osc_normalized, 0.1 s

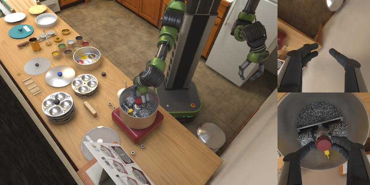R 665 -506 223, 12 -4 -99, 84 54 8, 45, tips 0 -32 146, 12 30 146, -12 30 147. L 603 57 337, 33 -11 -94, 28 96 -1, 28, tips 0 23 146, 12 -23 147, -12 -22 146. Base. Camera 1250 -586 1064, -61 8 -79, 6 100 5

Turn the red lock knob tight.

[0.002, -0.003, 0.002, 0.001, 0.032, 0.350, 0.29, 0.000, 0.000, 0.000, 0.000, 0.000, 0.000, 0.000, 0.000, 0.000, 0.000, 0.000, 0.000, 0.000, 0.000, 0.000, 0.56, 0.000, 0.000, 0.000, 0.000, 0.000, 0.000, 0.000, 0.000, 0.000, 0.000, 0.000, 0.000]
